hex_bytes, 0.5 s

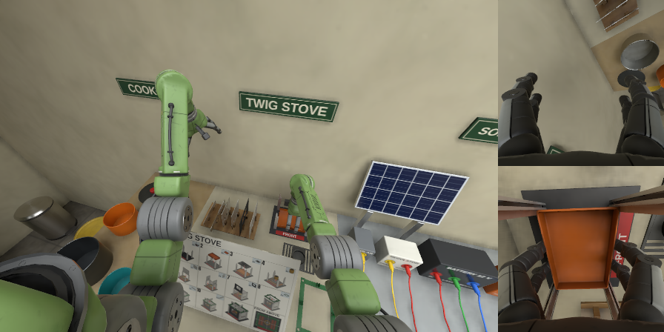R 210 781 471, 1 100 -1, -26 -1 -97, 92, tips 18 -56 147, 18 53 147, -18 53 147, -18 -55 146. L -181 382 565, 1 89 46, -75 30 -58, 126, tips 18 74 147, 18 -74 147, -18 -74 147, -18 74 147. Base. Camera 811, 0 67 74, 100 0 0

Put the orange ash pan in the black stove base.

7FF8078488008008005FD8007247FF80094A81E80095081E80069781A800800800800800800000800800800800800800800800800800800800800800800
